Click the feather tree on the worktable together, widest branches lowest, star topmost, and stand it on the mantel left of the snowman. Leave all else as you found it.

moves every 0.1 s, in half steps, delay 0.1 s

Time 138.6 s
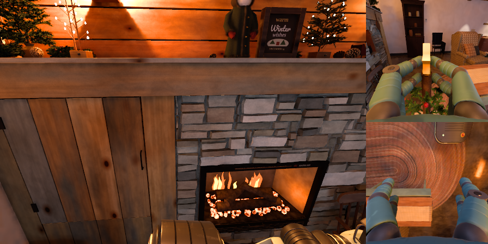C520 R584594148500600500494500600112t519434631i519566631m481566631r481434631e527554096 L619595300599500488488499401005t518510630i519488630m481484630r481515631e497631298

B498556498
B498553498
B499550497
B500547497
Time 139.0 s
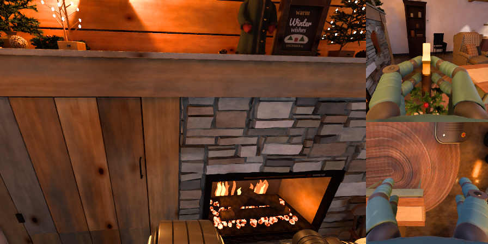C521 R590594141500600499494501600112t519434631i519566631m481566631r481434631e533553091 L625594294599499487487499401005t518510630i519488630m481484631r481515630e509632290

B500545498
B499543498
B499541498
B499538498
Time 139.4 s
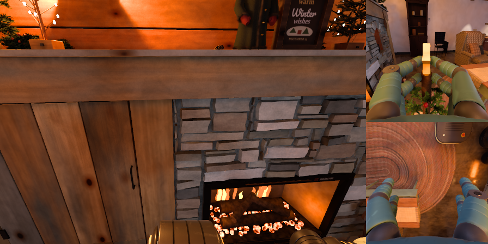C522 R584593139499600498494502600112t519434631i519566631m481566631r481434631e522554085 L619595292599501488488498401005t518510630i519488630m481484631r481515630e498631284

B499534498
L495494468 B499530498
L506510486 B500528499
L508514498 B500525500
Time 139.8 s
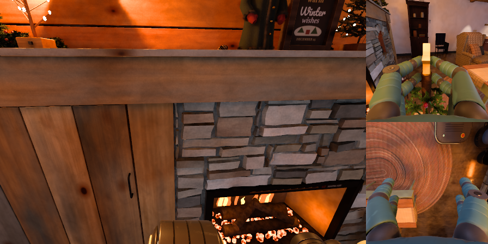C521 R584594138500600500494500600112t519434631i519566631m481566631r481434631e521558088 L619592291599499488488499401005t518510630i519488630m481484631r481515630e500632285

B500522500
L502504492 B500519500
B499515499
B499512499
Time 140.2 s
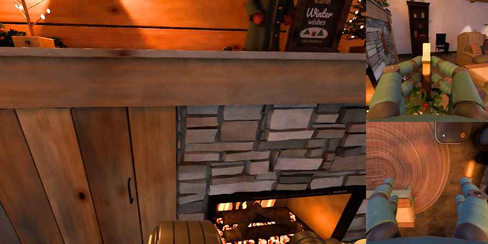C521 R586593140501600500494500600112t519434631i519566631m481566631r481434631e527556093 L621592293599499488488500401006t518510630i519488630m481484631r481515630e505631291

L522514514 B500509499
B501506499
L508506506
hold
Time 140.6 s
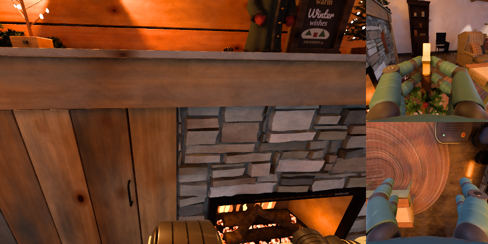C521 R588593143500600499494501600112t519434631i519566631m481566631r481434631e530552094 L623594295599500488488499401005t518510630i519488630m481483631r481515630e506631294

L494496488
hold
hold
hold
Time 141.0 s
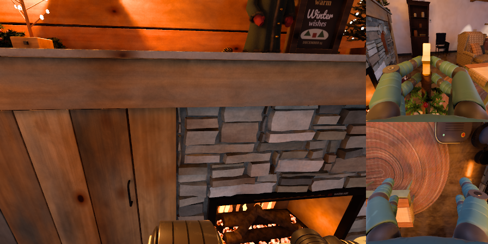C521 R588593142500600500494500600112t519434631i519566631m481566631r481434631e530553096 L623593295599499488488500401005t518510630i519488630m481484631r481515630e506631295

hold
hold
hold
hold
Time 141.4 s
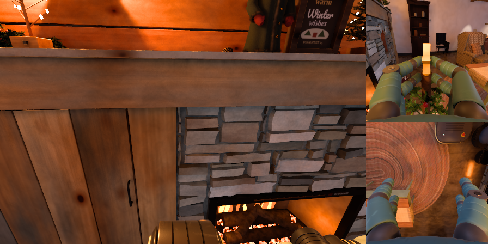C521 R588593143500600499494501600112t519434631i519566631m481566631r481434631e530552095 L623593296599500488488499401005t518510630i519488630m481484631r481515630e506631295

hold
hold
R504504496500500500500 L504500496500500500500i501526484m501525488
hold
